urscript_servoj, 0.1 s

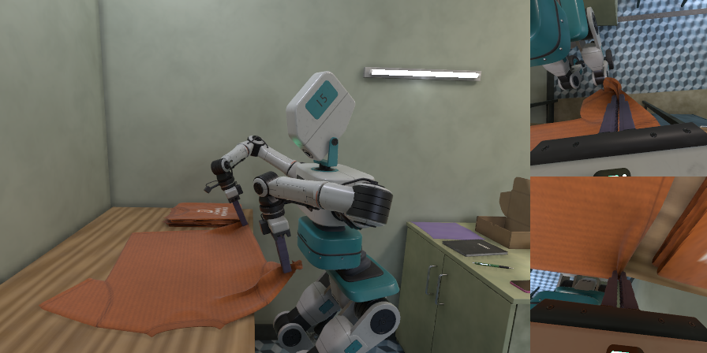R joints 123 40 -120 106 -49 90 54, 340 -193 54, -39 0 -92, 0 -100 0, 6. L joints 135 64 -121 127 -57 95 58, 276 269 70, -25 0 -97, 0 100 0, 4. Torso joints 202. Base. Camera 525 1155 518, -19 -96 -19, -98 19 3
servoj([2.1491, 0.7063, -2.0965, 1.8558, -0.8547, 1.5687, 0.9479]) # right
rq_move(243) # right
servoj([2.3541, 1.1147, -2.1077, 2.2209, -0.9912, 1.6635, 1.0118]) # left
rq_move(246) # left
set_torso([0.202])
set_base([0.000, 0.000, 0.0000])

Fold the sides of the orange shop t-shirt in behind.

servoj([2.1504, 0.6904, -2.0869, 1.8138, -0.8371, 1.6004, 0.9323]) # right
rq_move(242) # right
servoj([2.3711, 1.0806, -2.0894, 2.1533, -0.9472, 1.7016, 0.9851]) # left
rq_move(249) # left
